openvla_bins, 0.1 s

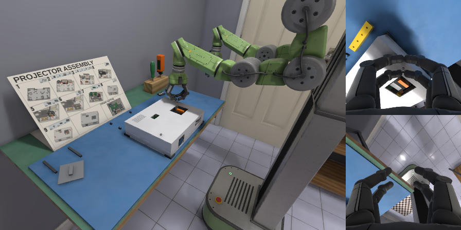R 264 -279 1181, -6 85 53, 97 -7 22, 47, tips 18 -32 147, 18 32 147, -18 31 146, -18 -32 147. L 18 -83 910, -6 84 53, 98 -7 21, 0, tips 18 8 130, 18 -6 130, -18 -10 132, -18 9 131. Base. Camera 506, 6 -84 -53

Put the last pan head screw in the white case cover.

128 128 128 128 128 128 96 128 128 128 128 128 128 128 128 128 128 128 128 129 129 128 128 128 128 0 128 128 128 128 128 128 128 128 128 128 128 128 128 128 128
